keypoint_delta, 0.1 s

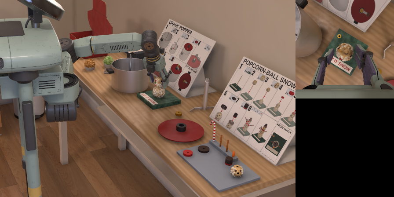R 84 813 1927, 22 90 38, 87 0 -49, 61. Base. Camera 914, 2 42 91, 100 -4 0

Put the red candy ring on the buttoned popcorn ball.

R499495497
